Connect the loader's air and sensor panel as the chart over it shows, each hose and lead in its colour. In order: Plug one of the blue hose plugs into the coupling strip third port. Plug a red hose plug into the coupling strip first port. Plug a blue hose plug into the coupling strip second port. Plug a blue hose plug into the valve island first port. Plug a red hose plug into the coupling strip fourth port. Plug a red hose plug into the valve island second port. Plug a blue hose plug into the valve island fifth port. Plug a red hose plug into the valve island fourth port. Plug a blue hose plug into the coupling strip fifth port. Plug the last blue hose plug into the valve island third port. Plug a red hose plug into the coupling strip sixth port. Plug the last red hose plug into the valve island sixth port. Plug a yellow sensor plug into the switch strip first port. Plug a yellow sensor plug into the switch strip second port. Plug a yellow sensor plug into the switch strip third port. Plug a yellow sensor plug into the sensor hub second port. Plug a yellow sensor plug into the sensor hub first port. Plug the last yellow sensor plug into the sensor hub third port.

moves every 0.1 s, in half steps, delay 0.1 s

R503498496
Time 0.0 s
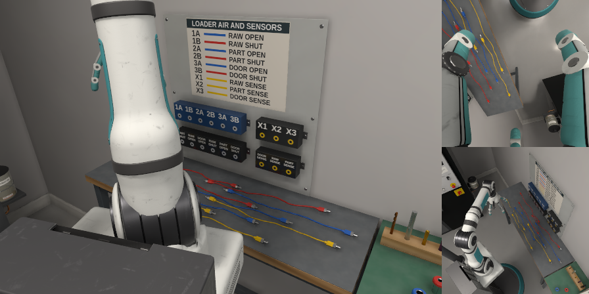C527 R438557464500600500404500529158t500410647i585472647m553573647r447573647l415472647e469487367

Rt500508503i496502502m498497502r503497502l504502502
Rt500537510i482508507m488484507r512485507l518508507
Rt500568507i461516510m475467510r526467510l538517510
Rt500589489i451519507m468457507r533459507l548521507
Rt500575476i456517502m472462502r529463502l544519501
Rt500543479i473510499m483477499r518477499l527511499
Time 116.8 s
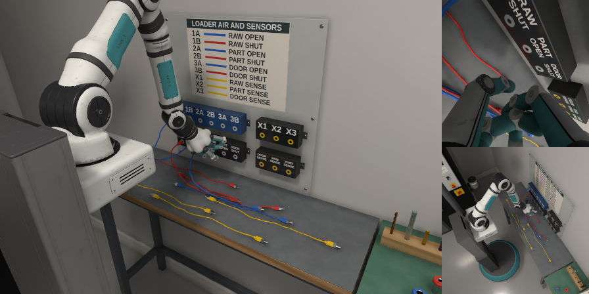C527 R490652532553578533571481433021t500486645i486504620m515522608r492512646l520507592e447505486

R569526445503536494500
R571530444503536492500
R571534444501534492500
R571536444501534492500
R571534446501536492500
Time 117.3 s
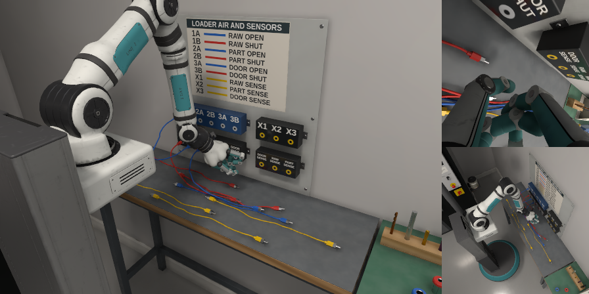C527 R512662515566574513540479411021t500486645i486504620m515522608r492512646l520507592e458515488

R569534445501536492500
R563538445501536492500
R556542446501534492500
R550544451499532494500
R539542457499530496500
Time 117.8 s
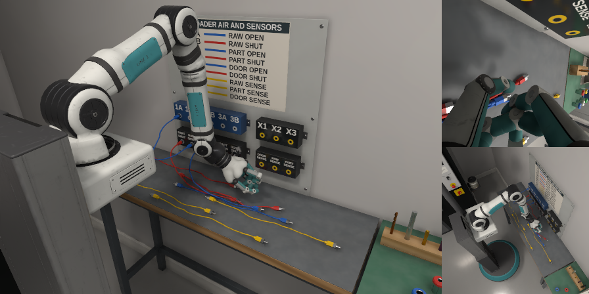C527 R527673502571570492511478403021t500486645i486504620m515522608r492512646l520507592e469530489

R527530468501522496500
R515518478500514498500
R508506489
R501500496
hold
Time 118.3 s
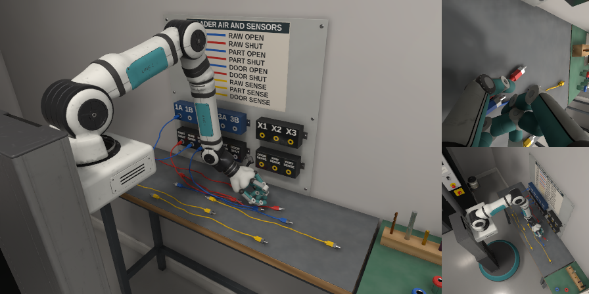C527 R531678497571569484499477403021t500486645i486504620m515522608r492512646l520507592e473535489

hold
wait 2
R513510494
R525522492500498500500
R528528490500496500500
R524528491
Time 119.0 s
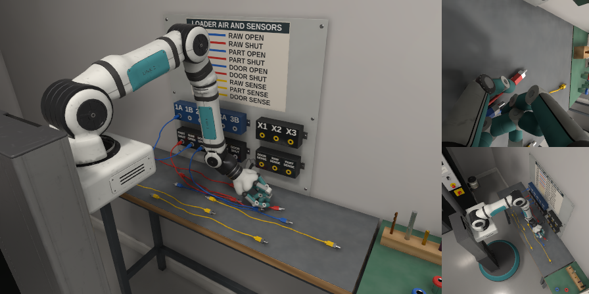C527 R536682496571568484501477403021t500486645i486504620m515522608r492512646l520507592e476540487

R517520494
R513510496
hold
hold
hold
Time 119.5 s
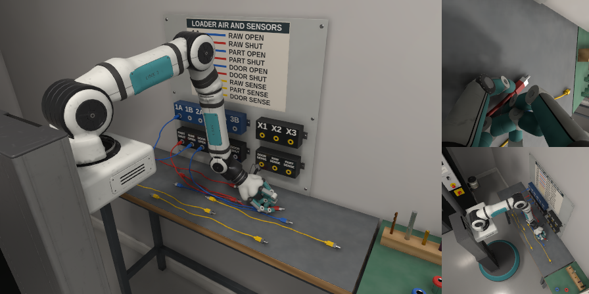C527 R539685495571568485501477403021t500486645i486504620m515522608r492512646l520507592e478543486

hold
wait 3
Rt500508500r504493499
hold
hold
Rt500509496r505492497
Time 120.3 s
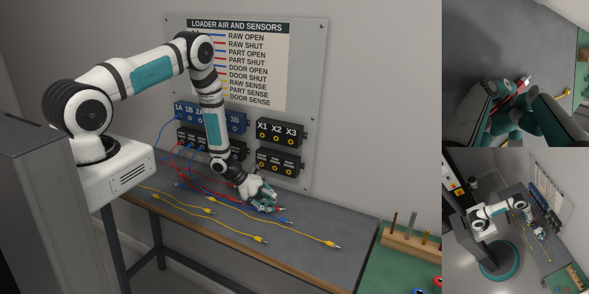C527 R539685495571568485501477403015t500491647i486504620m515522608r494509647l520507592e478543487

Rt500514491r506490495
Rt500515490r507488493
Rr508485490
Rr507484490
R498500498r505483490
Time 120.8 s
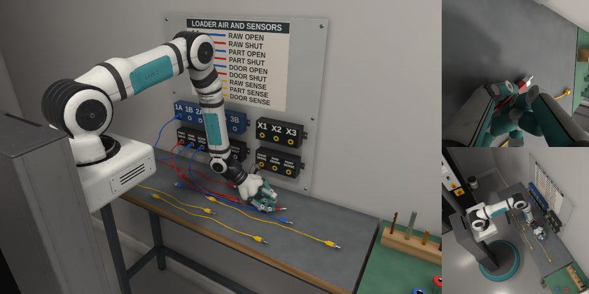C527 R539685495571568485501477403014t500493646i486504620m515522608r495510648l520507592e478543487

hold
hold
R505490495
R514480490
R531468482500498500500
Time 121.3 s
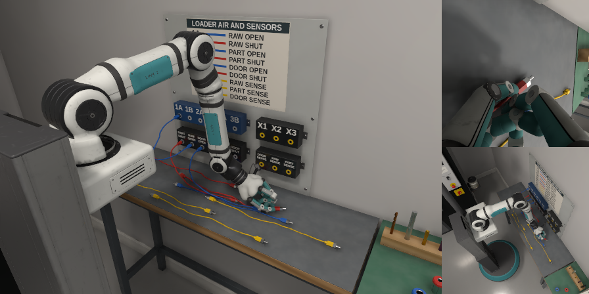C527 R539684495571568485501477403010t500496644i486504620m515522608r494506647l520507592e478541485

R546460472t500496503r502499498
R560458466500498498500r503499498
R553466471500496498500
R527484484
R505494495500500500500r502498499
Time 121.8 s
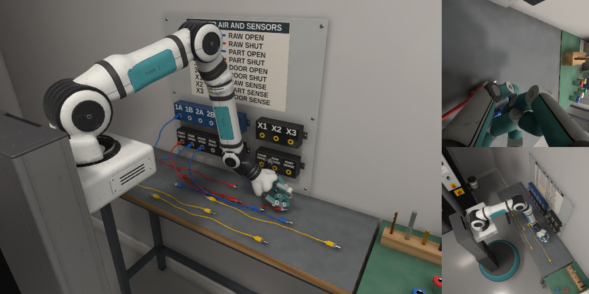C527 R552675488572568487503477403012t500494645i486504620m515522608r495507647l520507592e484535477

R498498500t500500499
hold
Rr498502500
Rt500491501r497505500
hold
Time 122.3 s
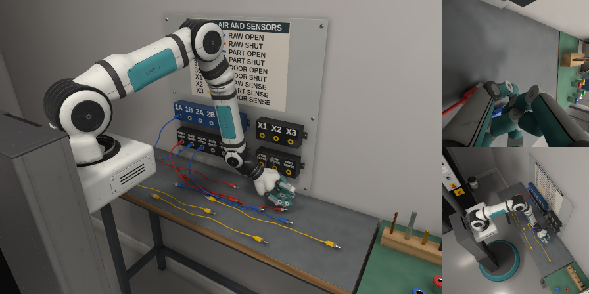C527 R552675488572568486503477403013t500494645i486504620m515522608r494508647l520507592e484535477

Rt500495500
Rt500500498
Rt500501499
hold
hold
Rt500499500
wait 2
R479500507500504500500
R457504516500508500500
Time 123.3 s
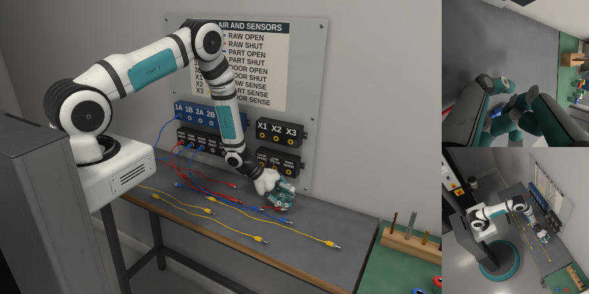C527 R552675488572568486503477403021t500486644i486504620m515522608r492512647l520507592e483535478

R438508525500510500500
R429510532500514500500
R435508529500512500500
R450506521500510500500
R473504508
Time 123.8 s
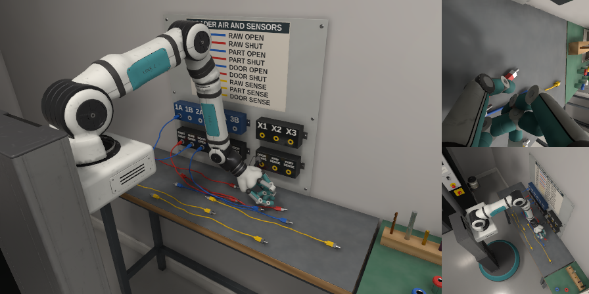C527 R535677496570568479493477403021t500486644i486504620m515522608r492512647l520507592e473536489

hold
hold
hold
hold
hold
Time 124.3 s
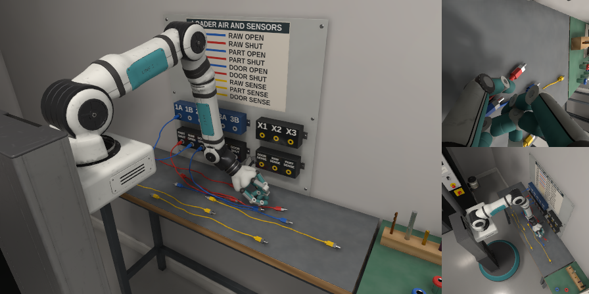C527 R533678496570568478491477403021t500486644i486504620m515522608r492512647l520507592e472537489

R513510496500496500500
R525522492498490502500
R530528488498490502500
R528526490498492500500
R520520491498494500500
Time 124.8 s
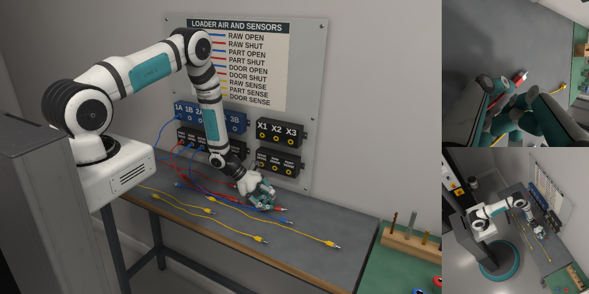C527 R539683495571568481498475403021t500486644i486504620m515522608r492512647l520507592e477542487

R513510496
R505504497
hold
hold
hold
Rt500508501r505493499
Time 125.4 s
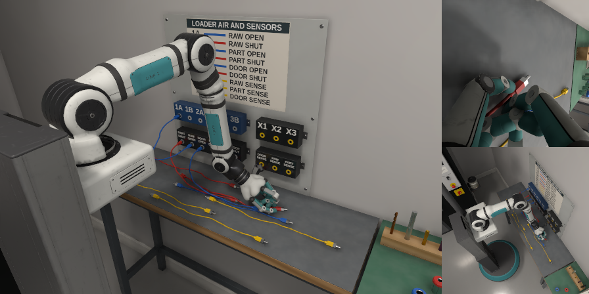C527 R541685494571568481499475403021t500486644i486504620m515522608r492512647l520507592e478544486

hold
Rt500510499r504493498
Rt500513495r506490495
Rt500517489r507487492
Rt500513491r507484490
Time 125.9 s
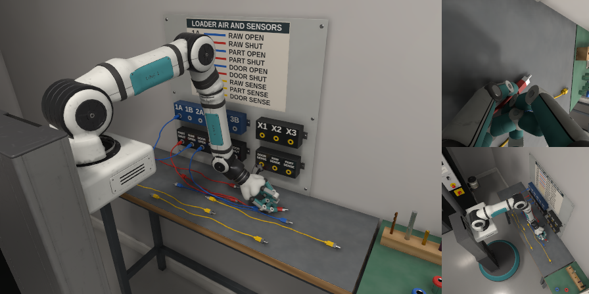C527 R541685495571568481499475403014t500494646i486504620m515522608r495511649l520507592e478544486

Rt500508494r506483490
Rt500504496r505483490
Rt500502497
hold
hold
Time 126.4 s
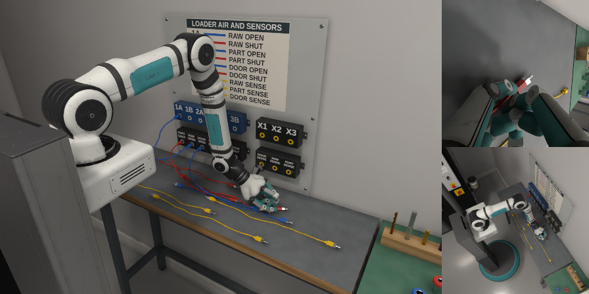C527 R541685494571568481499475403014t500490646i486504620m515522608r495507647l520507592e478544486

hold
Rt500503499r503491495
Rt500487501r495506501
Rt500485502
Rt500485502r495506501
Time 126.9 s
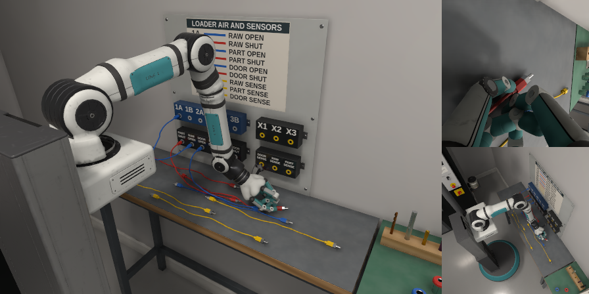C527 R541685494571568481499475403021t500483646i486504620m515522608r493510647l520507592e478544486

Rt500486501r497505500
Rt500490500r499502500
Rt500498498r501500500
Rt500508496r501499500
Rt500517496
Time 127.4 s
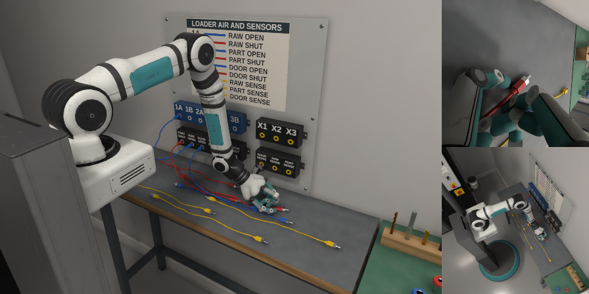C527 R541685495571568481499475403027t500478643i486504620m515522608r491513647l520507592e478544486

hold
hold
R498492498
R498488498r499500500
R492486501
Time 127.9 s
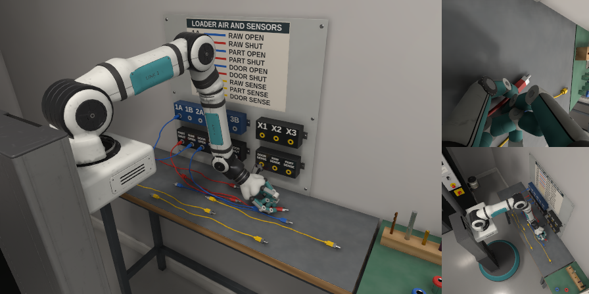C527 R540684495571568481499475403017t500492640i486504620m515522608r491512647l520507592e478543486

R486488500
R490492501
hold
R500498498
hold
Rt500502497r501499500
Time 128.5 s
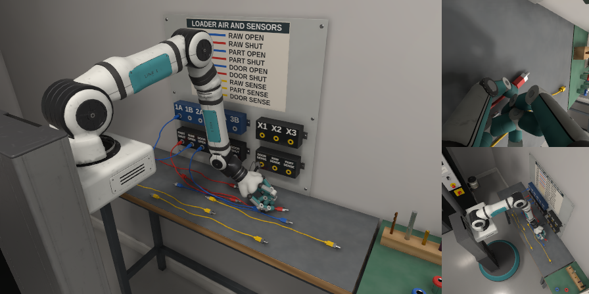C527 R539682495571568481499475403016t500494639i486504620m515522608r491512647l520507592e477541487

Rt500500498
Rt500498499
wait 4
Rt500500501
hold
hold
R507504495t500499501
R514512490500502500500
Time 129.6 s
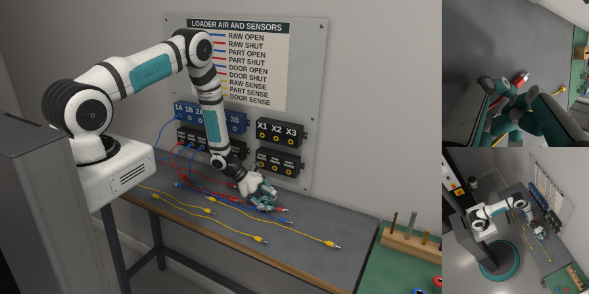C527 R539682495571568481499475403017t500491639i486504620m515522608r491512647l520507592e477542487

R515512492t500499501
R511508496
R505504497t500499501
Rt500499501
Rt500499502
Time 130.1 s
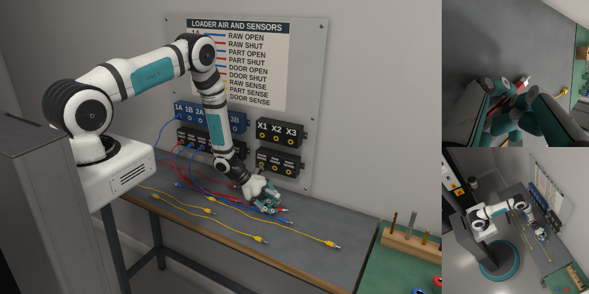C527 R542685494571568481498475403019t500489642i486504620m515522608r492512647l520507592e479544486

Rt500499502
Rt500498502
Rt500498502
Rt500498502
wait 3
Rt500508500r505493499
hold
Rt500508499r505492498
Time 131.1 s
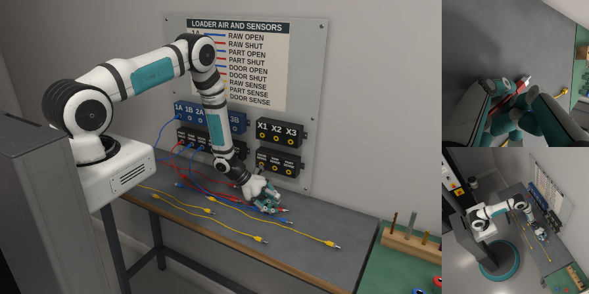C527 R542685494571568481498475403016t500491646i486504620m515522608r494510648l520507592e479544486

Rt500512495r506490496
Rt500516489r507487493
Rt500515490r508484490
Rt500511492r506483490
Rt500510493
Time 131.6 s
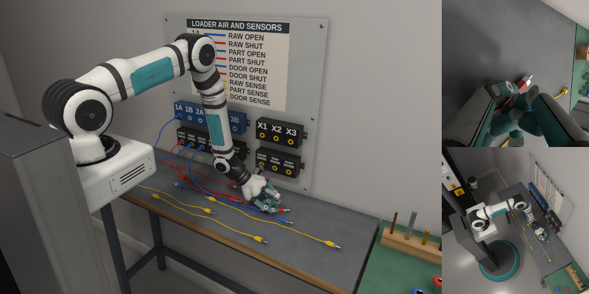C527 R542685494571568481498475403014t500494646i486504620m515522608r495510649l520507592e479544486

Rt500508494
hold
hold
R505496497
R509492493
R523488483502500500500
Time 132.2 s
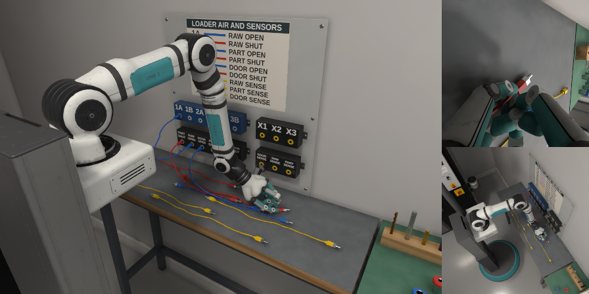C527 R542685493571568481498475403014t500492646i486504620m515522608r495509649l520507592e479544485

R536486473
R550488465502498500500
R556492462502498498500
R560494460
R560496460502500500500
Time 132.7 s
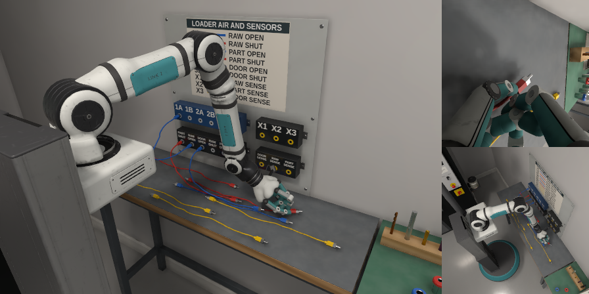C527 R555682486571568482499476403014t500492646i486504620m515522608r495509649l520507592e487542476

R562500465502502500500
R561504473502506498500
R552506477502506498500
R541508482500504500500
R524506487
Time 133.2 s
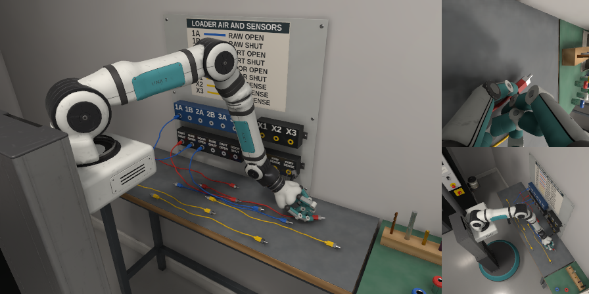C527 R571684478570568481495478403014t500492646i486504620m515522608r495509649l520507592e494547468

R511502492
R503500496
R500500498
hold
hold
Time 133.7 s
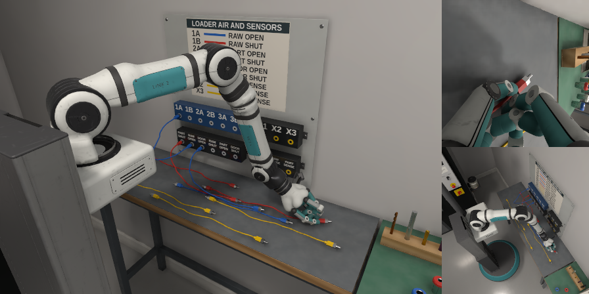C527 R574685476570568480495477403014t500492646i486504620m515522608r495509649l520507592e494549467

Rt500493500r497501499
Rt500486502r494505501
Rt500485502r494505501
Rt500491500r495506500
Rt500502498r496506500
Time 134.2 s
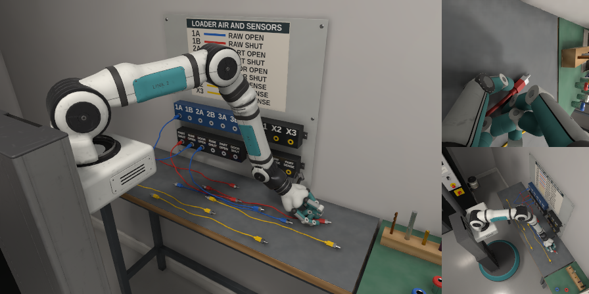C527 R574685476570568480495477403026t500479647i486504620m515522608r490512648l520507592e494549467

Rt500512494r497505499
Rt500509497r500501498
Rt500502501r503497498
Rt500497504r504495499
Rr503496500
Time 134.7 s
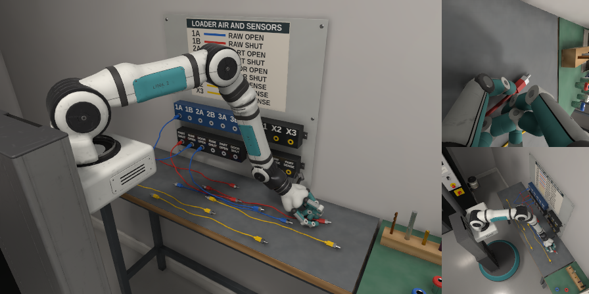C527 R574685476570568480495477403023t500486644i486504620m515522608r490514646l520507592e494549467

Rt500499501r501498501
hold
R498496500t500501499
R494490499t500501499
R490482501t500501499
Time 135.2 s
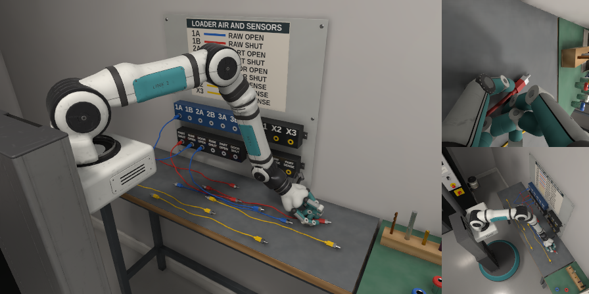C527 R574684477570568480495477403021t500485646i486504620m515522608r492512647l520507592e494548467

R483472506500494500500t500501499
R475468508500488500500
R468476511500478500500
R465484515500470500500
R463490517500466500500
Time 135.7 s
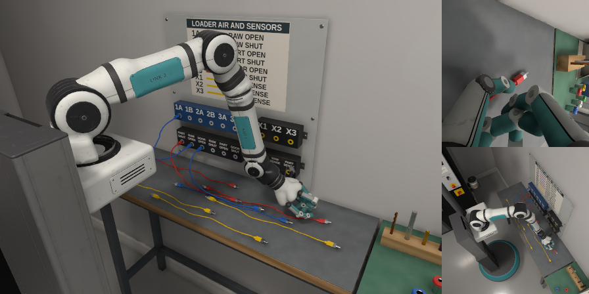C527 R567678480573568492511477403021t500486645i486504620m515522608r492512647l520507592e492539467

R459494516502464500500
R459494516502464500500
R461494517500462500500
R463494517500462500500
R461494517500464500500
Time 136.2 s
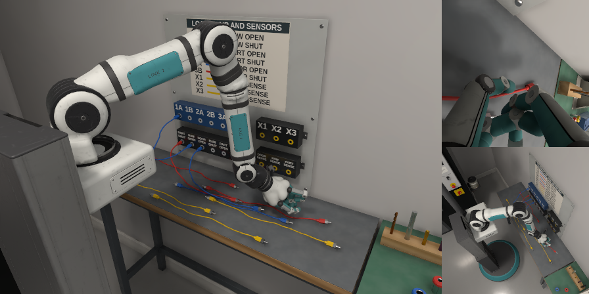C527 R556677486571568517543477413020t500486645i486504620m515522608r492512647l520507592e493534464

R461494517502462500500
R461492517502462500500
R463490517500464500500
R463490519500462500500
R463490517502462500500
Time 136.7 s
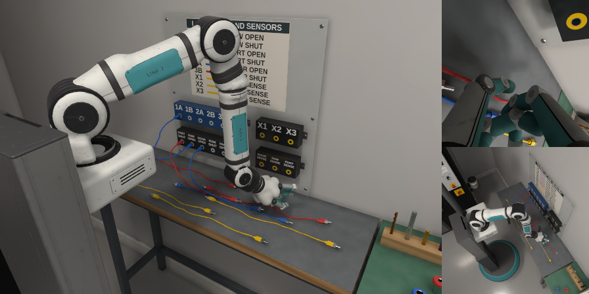C527 R545675492560569541571477433020t500486645i486504620m515522608r492512647l520507592e494531460

R463490517502462500500
R463488517500462500500
R463490517500464500500
R463490517502464500500
R463490519502462500500
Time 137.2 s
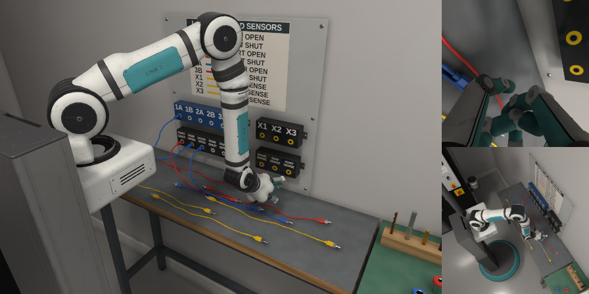C527 R534672498543568559590477462020t500486645i486504620m515522608r492512647l520507592e495528455

R465488519500462500500
R465488519500462500500
R465490519500462500500
R463490519500462500500
R463488519502464502500
